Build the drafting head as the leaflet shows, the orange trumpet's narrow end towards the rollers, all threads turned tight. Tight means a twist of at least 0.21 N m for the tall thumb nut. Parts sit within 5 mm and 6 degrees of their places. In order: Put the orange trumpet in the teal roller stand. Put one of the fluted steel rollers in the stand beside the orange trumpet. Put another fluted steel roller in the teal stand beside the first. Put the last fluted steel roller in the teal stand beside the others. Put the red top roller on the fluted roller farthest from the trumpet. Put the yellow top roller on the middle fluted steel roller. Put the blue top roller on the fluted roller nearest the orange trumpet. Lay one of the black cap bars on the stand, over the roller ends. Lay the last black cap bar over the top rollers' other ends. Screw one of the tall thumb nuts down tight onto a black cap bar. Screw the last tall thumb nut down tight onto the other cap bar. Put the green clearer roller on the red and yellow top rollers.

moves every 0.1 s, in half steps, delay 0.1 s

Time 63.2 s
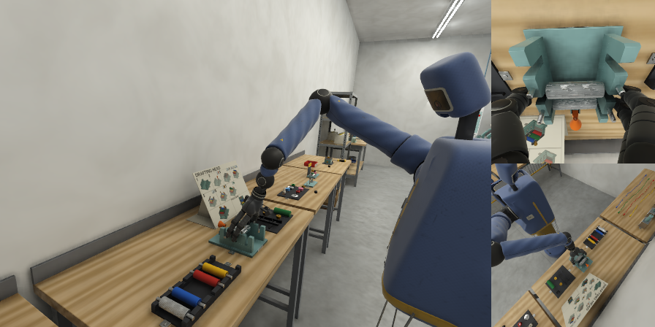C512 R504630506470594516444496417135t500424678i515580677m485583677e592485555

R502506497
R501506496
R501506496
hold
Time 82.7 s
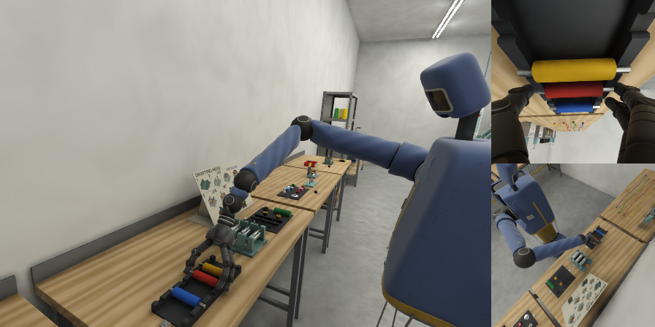C512 R474637434472579446584493446134t500419677i515579678m485572678e571517547

Rt500517503i500483503m500488502
Rt500518502i500481502m500489501
Ri500479502m500493500
Ri500477502
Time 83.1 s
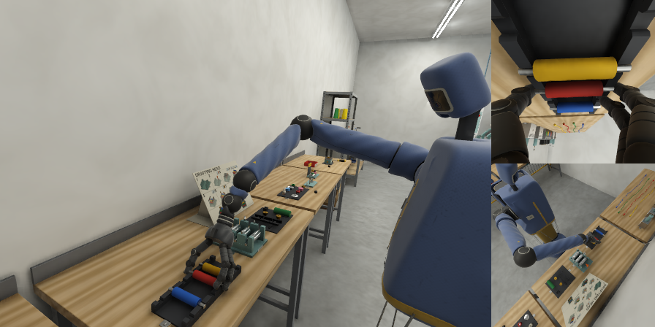C512 R474637434472580447584493446125t500423678i515579677m485562680e571516546

Ri500475503
Rm500505501
Rm500509500
Rm500512499
Rm500512498
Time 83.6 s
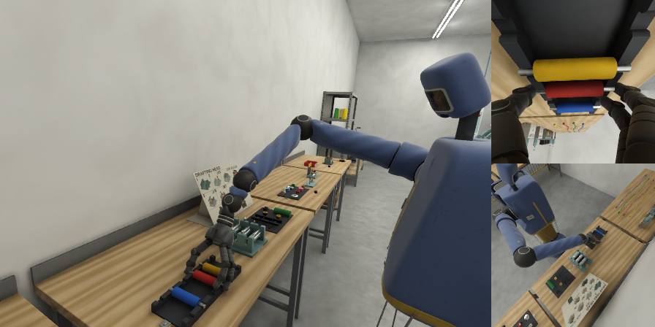C512 R474637434472580446584493446126t500423677i515579677m485565680e571516546

R502498497m500508499
Rm500504500
Rm500501501
hold
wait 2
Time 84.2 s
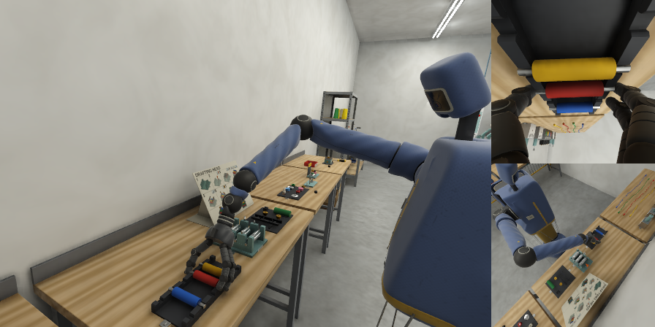C512 R474637434472580447584493446131t500423677i515579677m485574679e571516546

hold
hold
hold
R501496498
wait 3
R501478498
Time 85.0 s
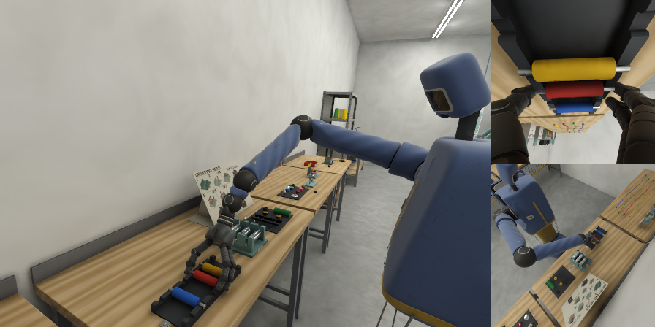C512 R474637434472580447584493446131t500423677i515579677m485574679e571516546

R501458498
R500432497504508498500
R502412497506518495500e512436489
R511394508509532491500e522414486
